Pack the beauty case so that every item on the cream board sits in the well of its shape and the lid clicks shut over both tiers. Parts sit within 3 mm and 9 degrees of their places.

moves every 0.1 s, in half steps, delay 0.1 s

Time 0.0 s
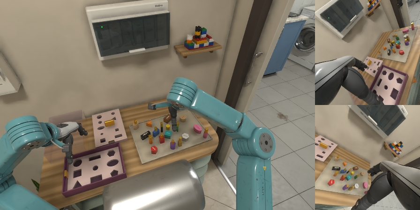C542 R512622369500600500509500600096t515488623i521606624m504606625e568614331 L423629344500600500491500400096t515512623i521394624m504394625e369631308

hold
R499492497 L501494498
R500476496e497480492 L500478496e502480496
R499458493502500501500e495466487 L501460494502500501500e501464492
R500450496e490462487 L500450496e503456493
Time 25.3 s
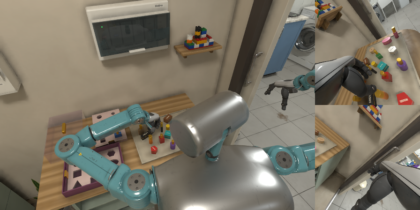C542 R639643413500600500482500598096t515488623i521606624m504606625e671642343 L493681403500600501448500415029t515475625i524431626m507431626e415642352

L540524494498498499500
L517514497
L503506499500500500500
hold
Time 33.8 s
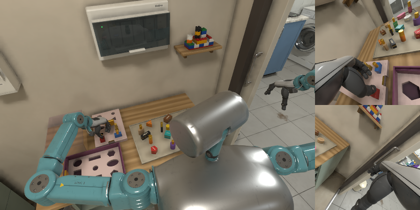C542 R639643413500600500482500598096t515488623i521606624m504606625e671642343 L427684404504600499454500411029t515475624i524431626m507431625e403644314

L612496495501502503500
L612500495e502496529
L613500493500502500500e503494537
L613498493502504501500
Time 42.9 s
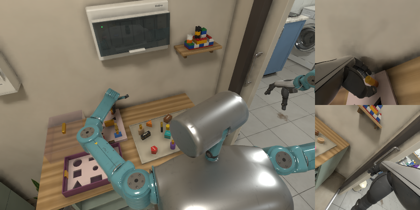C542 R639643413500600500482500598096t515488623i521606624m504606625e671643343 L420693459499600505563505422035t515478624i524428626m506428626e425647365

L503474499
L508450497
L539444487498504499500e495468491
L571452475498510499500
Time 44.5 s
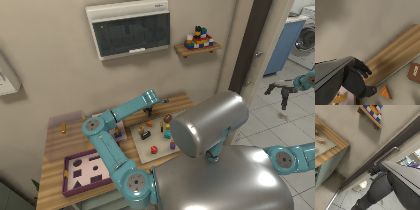C542 R639643413500600500482500598096t515488623i521606624m504606625e671642343 L482681437500600503540502408035t515478624i524428626m506428626e432640371

L601500464497512501500e554494535
L601500464496514498500e560496533
L601498464498514499500e565494531
L599500465498512499500e568496530
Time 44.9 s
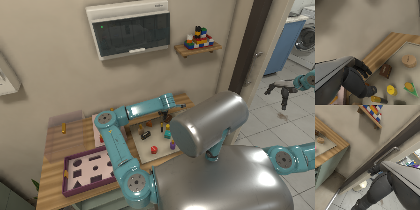C542 R639643413500600500482500598096t515488623i521606624m504606625e671642343 L504681429500600501531501405035t515478624i524428626m506428626e443639378

L580506472498510499500e557500524
L557510480498508499500
L529510489
L511508496
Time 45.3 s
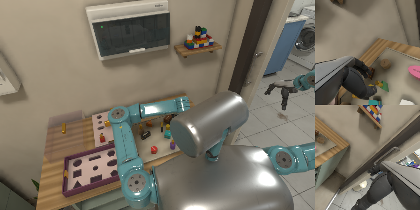C542 R639643413500600500482500598096t515488623i521606624m504606625e671643343 L521681423500600500524500403035t515478624i524428626m506428626e455639383

L502504501500500500500
hold
hold
hold
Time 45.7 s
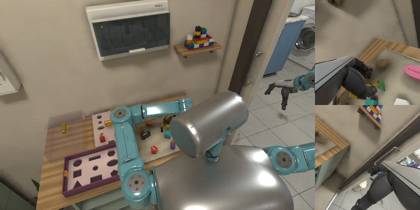C542 R639643413500600500482500598096t515488623i521606624m504606625e671642343 L523683422500600500523500403035t515478624i524428626m506428626e457639383

hold
L498510499t500497499i500503499m500502499
L498520499500502500500t501493499i499505499m500504499
L497526501t500497500i500503500m500503500
L498530499t500499500i500501500m500501500
L498526499t500496499i500503499m500503499
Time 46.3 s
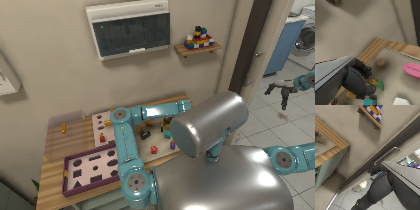C542 R639643413500600500482500598096t515488623i521606624m504606625e671643343 L522686422500600500523500403027t515474624i524432625m506431625e456641383

L500518500t500501500i500501500m500501500
L500510500t500497500i500502500m500502500
Lt500494499i499503499m500503499
Lt500501500i500499500m500499500
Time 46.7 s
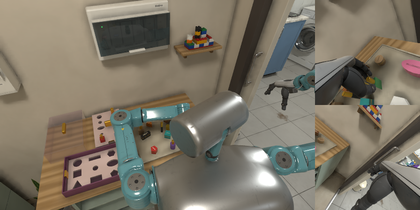C542 R639643413500600500482500598096t515488623i521606624m504606625e671643343 L522690422500600500523500403024t515473624i524434625m506433625e456644383

Lt500504501
Lt500501501i500500501m500501501
Lt500497501i500503501m500504501
Lt500496500i500504500m500505500
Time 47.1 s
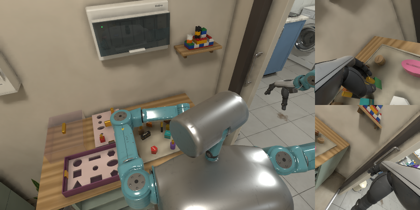C542 R639643413500600500482500598096t515488623i521606624m504606625e671643343 L522690422500600500522500403023t515472624i524434625m506434625e456644383

Lt500495500i500506500m500505500
Lt500495500i500506500m500505500
Li500506500m500505500
Lt500496500i500506500m500505500
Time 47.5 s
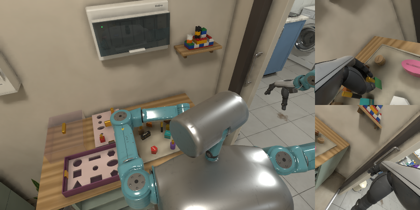C542 R639643413500600500482500598096t515488623i521606624m504606625e671643343 L522690422500600500522500403012t515467624i524440626m506439626e456644383

Lt500501500i500501500m500505500
Lm500505500
Lt500498499i500502499
L500498500t500492499i499505499m500501499
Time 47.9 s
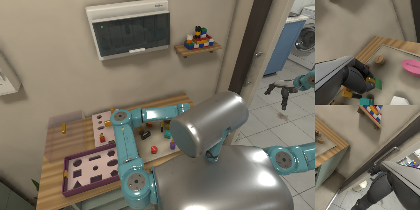C542 R639643413500600500482500598096t515488623i521606624m504606625e671643343 L522690422500600500522500403008t515468625i524442626m506446626e456644383

L500494500t500490497i499506498m500501498
L500488500
L498472499i499506498m500503498
L493452501t502493498
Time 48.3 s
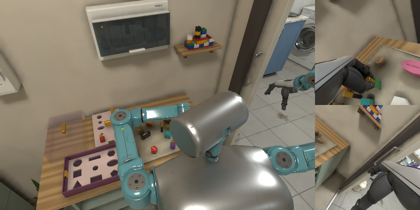C542 R639643413500600500482500598096t515488623i521606624m504606625e671643343 L522689422500600500522500403005t514465624i524443626m506445625e456643383

L474430508500496500500e486456492
L450418513500490500500
R500500500 L426426517500486500500t502492498i498506498
L409444523500484500500
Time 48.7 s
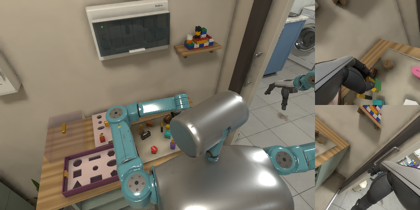C542 R639643413500600500482500598096t515488623i521606624m504606625e672642343 L515673424500600500527500404005t514465624i524444626m506446625e449634380

L397464529500480500500t502491498i499507498
L393478529500480500500i499507498
L391488528499480502500t503491498m500503499e445498467
L389496527499480502500e449498466
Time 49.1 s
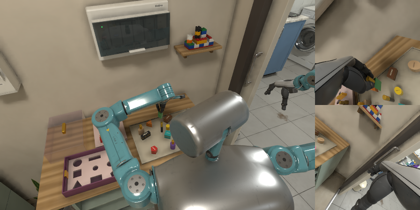C542 R639643413500600500482500598096t515488623i521606624m504606625e672642343 L493666430500600500540500408005t514465624i525444626m506446625e437633373

L389500527500480500500t503490497i498508497e454500466
L389500527500478500500
L389500527502478501500
L391502528502480501500
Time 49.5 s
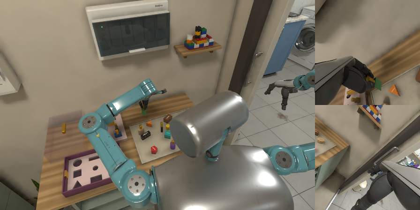C542 R639643413500600500482500598096t515488623i521606624m504606625e671642343 L469666435500600500554499416005t515465624i525444626m506446625e428634366

L391504528500480500500
L389506527499480502500e480502480
L391514528499480502500e485502485
L394526527502480501500e486510487
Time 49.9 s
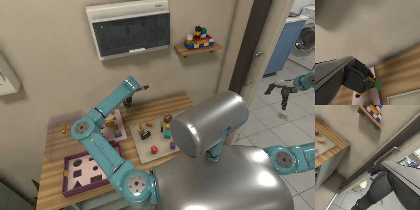C542 R639643413500600500482500598096t515488623i521606624m504606625e672642343 L449667441500600499564499423004t515465624i525444626m506446625e424635363

L403546525502482501500
L416560522502484501500
L443566514502490501500
L473560507
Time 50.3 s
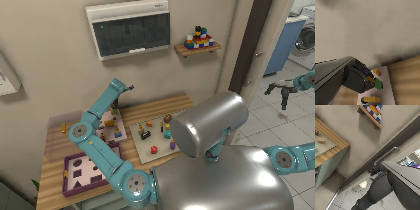C542 R639643413500600500482500598096t515488623i521606624m504606625e671642343 L428675446500600499574499433004t515465624i525444626m506446625e422639361

L492538503502498501500
L497514501
L500502500
hold
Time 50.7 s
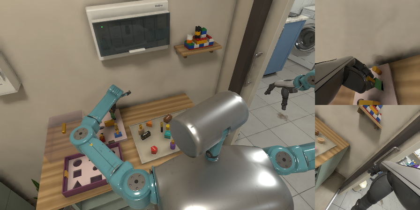C542 R639643413500600500482500598096t515488623i521606624m504606625e671642343 L424684447500600500575500434004t515465624i525444626m506446625e421643361

hold
L501504498502492501500
L499506497506482501500
L501508498509480500500
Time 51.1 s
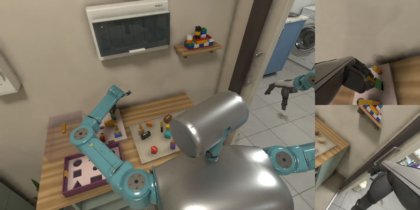C542 R639643413500600500482500598096t515488623i521606624m504606625e671642343 L424685447500600502579502439004t515465624i525444626m506446625e421643361

L502508496509482500500
L499508497504488500500t504490497i497509497
L498508499
L500514500
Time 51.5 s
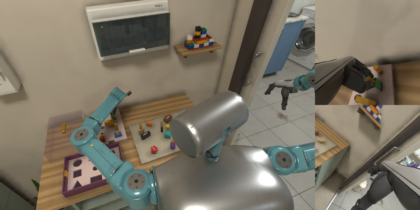C542 R639643413500600500482500598096t515488623i521606624m504606625e671642343 L424686447500600506585504447005t516465625i524443626m506446625e421644361

L502518501
L500520500e500502500
L500516500
L500508500
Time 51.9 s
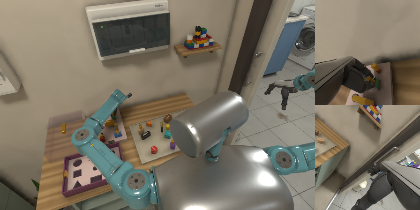C542 R639643413500600500482500598096t515488623i521606624m504606625e671642343 L424690447500600506584504446005t516465625i524443626m506446625e421645361

L500504500
hold
Lm500501500
Lt502492498i498507498
Lt501497499i499502499
Lt500501500i500499500m500500499
Lt500501500i500499500m500499500
Lt500502500i500498500m500498500
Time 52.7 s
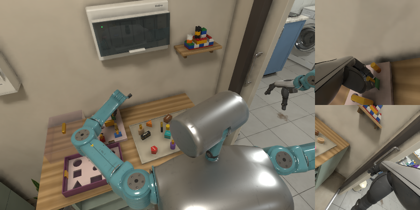C542 R639643413500600500482500598096t515488623i521606624m504606625e671642343 L424691447500600506584504447008t516466625i524441627m506445625e421646361

Lt500502500i500498500m500497500
Lt500505500i500493499m500492500
Lt500509500i500490499m500488500
Lt500506499i500492499
Lt500503500i500497500
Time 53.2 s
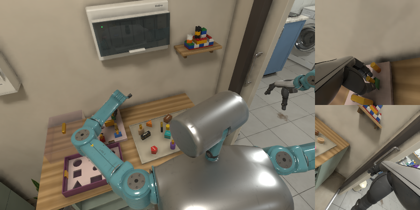C542 R639643413500600500482500598096t515488623i521606624m504606625e671642343 L424691447500600506584504447020t515472625i524435626m506438625e421646361

hold
hold
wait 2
L501494498
L505472498
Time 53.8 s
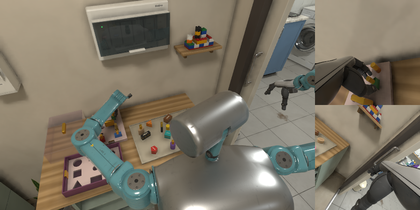C542 R639643413500600500482500598096t515488623i521606624m504606625e671642343 L424691447500600506584504447027t515475625i524432626m506432625e421646361

L515450496500502500500
L547448484500512500500
L581462471497520501500
L601480464496526500500e500486500
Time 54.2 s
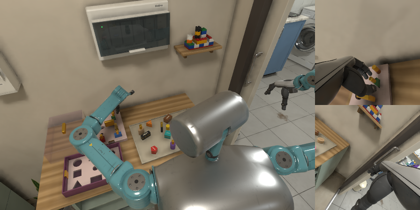C542 R639643413500600500482500598096t515488623i521606624m504606625e671642343 L434681443500600506580504440027t515475625i524432626m506432625e421642360

L606494464496526500500e505490504
L607500462496526498500e510496511
L609502463496528498500e513498515
L609502463496528500500
